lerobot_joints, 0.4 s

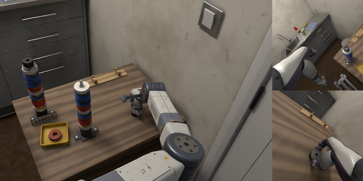R joints 48 62 -57 62 83 -41 -11, 618 -538 34, 0 0 -100, 100 6 0, 35, tips 15 22 124, 24 72 125, 6 72 125, -10 40 61, -21 40 55. L joints 101 11 -70 78 62 -97 60, 625 -8 417, 0 0 -100, -100 0 0, 96, tips 15 12 123, 21 -106 124, 4 -106 125, -13 -107 122, -28 -104 102. Torso joints 649. Base. Camera -76 -297 828, 69 -23 -68, -25 -97 7
{"right_j1.pos": 48.3, "right_j2.pos": 62.4, "right_j3.pos": -56.8, "right_j4.pos": 62.4, "right_j5.pos": 82.5, "right_j6.pos": -41.1, "right_j7.pos": -10.6, "right_grip.pos": 36, "right_thumb_x.pos": 15.2, "right_thumb_y.pos": 21.9, "right_thumb_z.pos": 124.0, "right_index_x.pos": 23.6, "right_index_y.pos": 72.0, "right_index_z.pos": 125.1, "right_middle_x.pos": 6.5, "right_middle_y.pos": 71.9, "right_middle_z.pos": 124.7, "right_ring_x.pos": -9.5, "right_ring_y.pos": 40.1, "right_ring_z.pos": 61.2, "right_little_x.pos": -20.8, "right_little_y.pos": 40.1, "right_little_z.pos": 55.2, "left_j1.pos": 101.1, "left_j2.pos": 11.4, "left_j3.pos": -70.0, "left_j4.pos": 77.5, "left_j5.pos": 62.0, "left_j6.pos": -97.4, "left_j7.pos": 59.8, "left_grip.pos": 100, "left_thumb_x.pos": 15.1, "left_thumb_y.pos": 12.0, "left_thumb_z.pos": 123.1, "left_index_x.pos": 21.1, "left_index_y.pos": -105.7, "left_index_z.pos": 124.2, "left_middle_x.pos": 4.0, "left_middle_y.pos": -106.2, "left_middle_z.pos": 125.3, "left_ring_x.pos": -12.5, "left_ring_y.pos": -106.9, "left_ring_z.pos": 121.5, "left_little_x.pos": -28.1, "left_little_y.pos": -104.4, "left_little_z.pos": 102.2, "t1.pos": 649.3, "forward.pos": 0.0, "left.pos": 0.0, "turn_left.pos": 0.0}

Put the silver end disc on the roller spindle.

{"right_j1.pos": 52.2, "right_j2.pos": 66.3, "right_j3.pos": -57.9, "right_j4.pos": 69.3, "right_j5.pos": 81.4, "right_j6.pos": -45.3, "right_j7.pos": -6.2, "right_grip.pos": 21, "right_thumb_x.pos": 16.4, "right_thumb_y.pos": 37.6, "right_thumb_z.pos": 120.2, "right_index_x.pos": 22.5, "right_index_y.pos": 62.7, "right_index_z.pos": 123.2, "right_middle_x.pos": 6.4, "right_middle_y.pos": 63.7, "right_middle_z.pos": 122.3, "right_ring_x.pos": -9.5, "right_ring_y.pos": 40.5, "right_ring_z.pos": 57.9, "right_little_x.pos": -21.0, "right_little_y.pos": 40.8, "right_little_z.pos": 52.5, "left_j1.pos": 101.0, "left_j2.pos": 11.5, "left_j3.pos": -70.1, "left_j4.pos": 77.8, "left_j5.pos": 61.9, "left_j6.pos": -97.3, "left_j7.pos": 60.0, "left_grip.pos": 100, "left_thumb_x.pos": 15.1, "left_thumb_y.pos": 12.0, "left_thumb_z.pos": 123.1, "left_index_x.pos": 21.1, "left_index_y.pos": -105.7, "left_index_z.pos": 124.2, "left_middle_x.pos": 4.0, "left_middle_y.pos": -106.2, "left_middle_z.pos": 125.3, "left_ring_x.pos": -12.5, "left_ring_y.pos": -106.9, "left_ring_z.pos": 121.5, "left_little_x.pos": -28.1, "left_little_y.pos": -104.4, "left_little_z.pos": 102.2, "t1.pos": 651.1, "forward.pos": -0.1, "left.pos": -0.1, "turn_left.pos": 0.0}
